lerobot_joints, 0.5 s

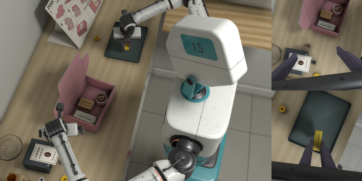R joints 101 66 -118 102 76 -75 110, 460 -427 903, 9 -23 -97, -94 -35 -1, 21. L joints 89 50 -83 96 97 -75 -20, 527 175 1019, 15 -34 -93, -91 -41 0, 128. Torso joints 408. Base. Camera 83 718 2399, 14 -51 -85, -95 -30 2
{"right_j1.pos": 100.6, "right_j2.pos": 65.7, "right_j3.pos": -117.8, "right_j4.pos": 102.4, "right_j5.pos": 75.8, "right_j6.pos": -75.2, "right_j7.pos": 109.7, "right_grip.pos": 17, "left_j1.pos": 88.5, "left_j2.pos": 49.6, "left_j3.pos": -83.2, "left_j4.pos": 95.9, "left_j5.pos": 97.0, "left_j6.pos": -75.2, "left_j7.pos": -20.0, "left_grip.pos": 100, "t1.pos": 407.7, "forward.pos": 0.0, "left.pos": 0.0, "turn_left.pos": 0.0}

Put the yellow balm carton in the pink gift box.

{"right_j1.pos": 100.3, "right_j2.pos": 52.7, "right_j3.pos": -114.1, "right_j4.pos": 105.7, "right_j5.pos": 77.0, "right_j6.pos": -74.1, "right_j7.pos": 97.3, "right_grip.pos": 14, "left_j1.pos": 88.4, "left_j2.pos": 49.7, "left_j3.pos": -83.3, "left_j4.pos": 96.0, "left_j5.pos": 96.9, "left_j6.pos": -75.0, "left_j7.pos": -20.1, "left_grip.pos": 100, "t1.pos": 409.2, "forward.pos": -0.1, "left.pos": 0.0, "turn_left.pos": 0.0}
